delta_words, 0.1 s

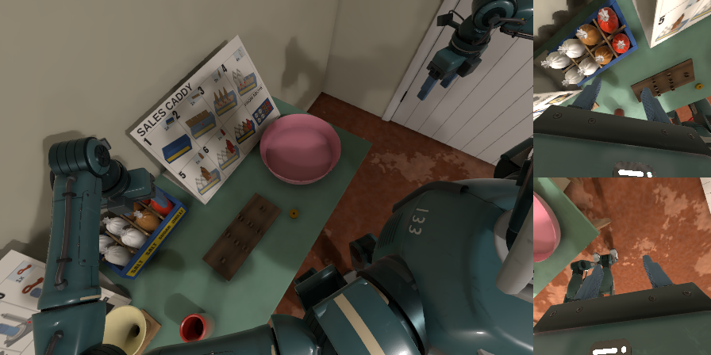R 410 531 512, -1 100 1, 87 0 49, 70. L -300 538 204, 0 100 1, 98 0 21, 70. Base. Camera 762, -5 89 45, 100 5 0

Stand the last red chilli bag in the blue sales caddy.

R away 1 L right 4 near 7 tipaway 0 B500500500
